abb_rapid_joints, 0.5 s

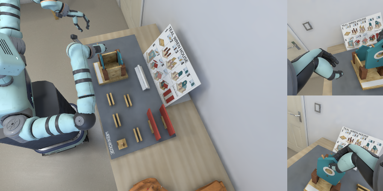R joints 113 43 -56 98 -136 94 -116, 543 65 264, 0 50 -87, 100 1 0, 4, tips 14 30 104, 17 47 106, 4 47 105. L joints 142 100 -97 124 -108 76 -117, 498 230 263, 14 -44 -89, -95 -30 0, 23, tips 13 -21 104, 17 -57 106, 3 -57 105. Torso joints 145. Base. Camera 514 -531 1044, 20 33 -92, 94 -33 9
T_ROB_R: MoveAbsJ [113.3,43.0,-55.8,98.4,-135.9,94.2,-115.7], vmax, fine, tool0;
T_ROB_R: g_MoveTo 4.5;
T_ROB_R: Set_thumb [13.5,30.2,104.1];
T_ROB_R: Set_index [17.4,47.1,105.5];
T_ROB_R: Set_middle [4.0,47.5,105.1];
T_ROB_L: MoveAbsJ [141.7,99.6,-96.7,124.2,-108.2,75.9,-117.0], vmax, fine, tool0;
T_ROB_L: g_MoveTo 22.8;
T_ROB_L: Set_thumb [12.5,-21.4,104.3];
T_ROB_L: Set_index [17.5,-56.9,105.5];
T_ROB_L: Set_middle [3.0,-56.7,105.4];
Set_torso [145.4];
Set_base [0.0,0.0,0.0];

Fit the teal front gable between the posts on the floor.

T_ROB_R: MoveAbsJ [106.3,42.6,-57.5,104.5,-142.4,91.2,-110.5], vmax, fine, tool0;
T_ROB_R: g_MoveTo 0.0;
T_ROB_R: Set_thumb [15.1,41.2,100.2];
T_ROB_R: Set_index [16.9,39.1,102.6];
T_ROB_R: Set_middle [4.1,43.8,103.4];
T_ROB_L: MoveAbsJ [141.9,99.6,-96.6,124.2,-108.2,76.1,-117.2], vmax, fine, tool0;
T_ROB_L: g_MoveTo 22.5;
T_ROB_L: Set_thumb [12.7,-22.1,104.3];
T_ROB_L: Set_index [17.6,-56.4,105.5];
T_ROB_L: Set_middle [3.0,-56.2,105.3];
Set_torso [144.5];
Set_base [-0.1,0.1,0.0];
